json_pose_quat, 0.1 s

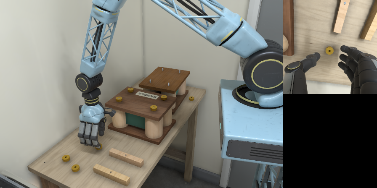R 676 -44 63, -1 3 -100, 9 100 3, 61, tips 0 -43 176, 30 41 178, 0 41 178, -30 41 178. Base. Camera 245 782 754, 23 -86 -47, -97 -24 -3
{"arm": {"position": [0.676, -0.044, 0.063], "rotation": [0.003, -0.047, -0.999, -0.013], "gripper": 0.061, "thumb": [0.000, -0.043, 0.176], "index": [0.030, 0.041, 0.178], "middle": [0.000, 0.041, 0.178], "ring": [-0.030, 0.041, 0.178]}, "base": [0.000, 0.000, 0.000]}

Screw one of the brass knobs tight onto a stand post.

{"arm": {"position": [0.675, -0.045, 0.059], "gripper": 0.050, "thumb": [0.000, -0.036, 0.176], "index": [0.030, 0.034, 0.178], "middle": [0.000, 0.034, 0.178], "ring": [-0.030, 0.034, 0.178]}}
